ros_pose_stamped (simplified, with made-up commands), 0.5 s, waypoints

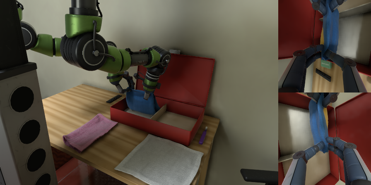R 434 -276 149, 64 23 -73, 77 -14 63, 2, tips 0 -7 142, 12 11 145, -12 12 145. L 454 -165 150, 53 -44 -73, -76 13 -63, 0, tips 0 6 141, 12 -9 145, -12 -11 145. Base. Camera -422 -531 527, 87 31 -39, 35 -94 2
right_pose: {position: {x: 0.4341, y: -0.2763, z: 0.1492}, orientation: {x: 0.675, y: 0.641, z: 0.335, w: 0.146}}
right_gripper: {position: 0.0016}
right_thumb: {thumb_x: 0.0000, thumb_y: -0.0071, thumb_z: 0.1418}
right_index: {index_x: 0.0115, index_y: 0.0108, index_z: 0.1455}
right_middle: {middle_x: -0.0115, middle_y: 0.0123, middle_z: 0.1452}
left_pose: {position: {x: 0.4541, y: -0.1649, z: 0.1497}, orientation: {x: -0.554, y: 0.747, z: -0.357, w: 0.087}}
left_gripper: {position: 0.0000}
left_thumb: {thumb_x: 0.0000, thumb_y: 0.0060, thumb_z: 0.1413}
left_index: {index_x: 0.0115, index_y: -0.0091, index_z: 0.1446}
left_middle: {middle_x: -0.0115, middle_y: -0.0111, middle_z: 0.1452}
base: {forward: 0.0000, left: 0.0000, turn_left: 0.000}

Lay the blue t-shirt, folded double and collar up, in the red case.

right_pose: {position: {x: 0.4083, y: -0.2720, z: 0.1233}, orientation: {x: 0.685, y: 0.643, z: 0.320, w: 0.124}}
right_gripper: {position: 0.0000}
right_thumb: {thumb_x: 0.0000, thumb_y: 0.0087, thumb_z: 0.1336}
right_index: {index_x: 0.0115, index_y: -0.0043, index_z: 0.1389}
right_middle: {middle_x: -0.0115, middle_y: -0.0036, middle_z: 0.1381}
left_pose: {position: {x: 0.4294, y: -0.1605, z: 0.1240}, orientation: {x: -0.561, y: 0.753, z: -0.338, w: 0.067}}
left_thumb: {thumb_x: 0.0000, thumb_y: -0.0089, thumb_z: 0.1333}
left_index: {index_x: 0.0115, index_y: 0.0055, index_z: 0.1377}
left_middle: {middle_x: -0.0115, middle_y: 0.0037, middle_z: 0.1385}
base: {forward: 0.0000, left: -0.0001, turn_left: 0.000}
